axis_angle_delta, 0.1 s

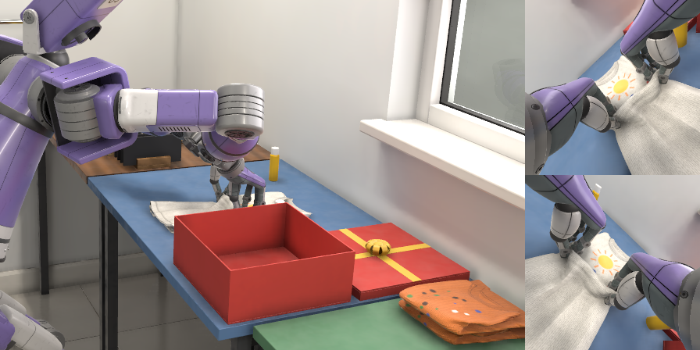R 519 -168 24, 0 0 -100, 100 5 0, 2, tips 14 33 125, 22 49 125, 4 52 126, -12 47 122. L 544 -55 25, 0 0 -100, -89 46 0, 2, tips 15 -35 125, 22 -51 126, 5 -52 126, -13 -48 122. Base. Camera -658 -1645 753, 61 73 -32, 78 -62 6

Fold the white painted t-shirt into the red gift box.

right position: 0.1 -0.1 1.3; rotation: -0.26 -0.92 -0.30 0.1; gripper: 0.0; thumb: 0.7 4.7 -2.7; index: -0.4 -2.8 -1.6; middle: 0.2 -1.6 -0.9; ring: 0.0 0.0 0.0
left position: 0.1 0.1 1.3; rotation: 0.98 -0.11 0.17 0.1; gripper: 0.0; thumb: 0.6 -4.9 -2.9; index: -0.4 2.9 -1.6; middle: 0.0 1.7 -0.9; ring: 0.0 0.0 0.0
base: 0.0 0.0 0.0
